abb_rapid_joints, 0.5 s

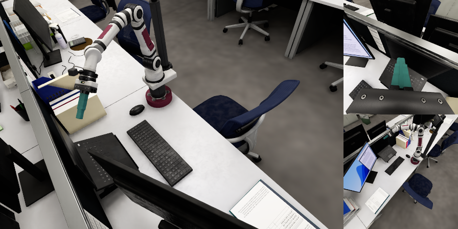R joints 67 4 99 14 29 152, 242 -464 405, 46 -66 -60, -85 -51 -8, 0. Camera 932 -444 1010, -57 32 -76, 59 80 -11
MoveAbsJ [66.7,4.2,99.4,14.1,29.3,152.1], vmax, fine, tool0;
g_MoveTo 0.0;

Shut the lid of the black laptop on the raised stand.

MoveAbsJ [66.9,10.3,91.3,6.6,29.2,156.1], vmax, fine, tool0;
